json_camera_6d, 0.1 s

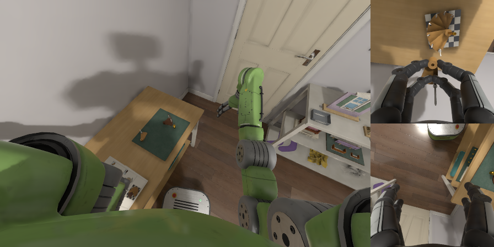R 266 -50 725, 0 53 85, -99 -14 9, 126, tips 18 -74 147, 18 74 147, -18 74 147, -18 -74 147. L -690 220 603, -7 48 87, -42 78 -46, 12, tips 19 14 146, 18 -13 146, -18 -5 145, -18 6 145. Base. Camera 863, 0 -53 -85
{"right": {"position": [0.266, -0.050, 0.725], "rotation": [-0.167, 0.833, -0.527, -0.986, -0.142, 0.088], "gripper": 0.126, "thumb": [0.018, -0.074, 0.147], "index": [0.018, 0.074, 0.147], "middle": [-0.018, 0.074, 0.147], "ring": [-0.018, -0.074, 0.147]}, "left": {"position": [-0.690, 0.220, 0.603], "rotation": [0.907, 0.393, -0.149, -0.415, 0.783, -0.464], "gripper": 0.012, "thumb": [0.019, 0.014, 0.146], "index": [0.018, -0.013, 0.146], "middle": [-0.018, -0.005, 0.145], "ring": [-0.018, 0.006, 0.145]}, "base": [0.000, 0.000, 0.000]}

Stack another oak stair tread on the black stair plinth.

{"right": {"position": [0.266, -0.051, 0.725], "rotation": [-0.167, 0.833, -0.528, -0.986, -0.142, 0.088], "gripper": 0.126, "thumb": [0.018, -0.074, 0.147], "index": [0.018, 0.074, 0.147], "middle": [-0.018, 0.074, 0.147], "ring": [-0.018, -0.074, 0.147]}, "left": {"position": [-0.696, 0.224, 0.603], "rotation": [0.918, 0.375, -0.129, -0.389, 0.790, -0.474], "gripper": 0.000, "thumb": [0.018, -0.004, 0.138], "index": [0.018, 0.014, 0.133], "middle": [-0.018, 0.019, 0.131], "ring": [-0.018, -0.018, 0.131]}, "base": [0.000, 0.000, 0.000]}
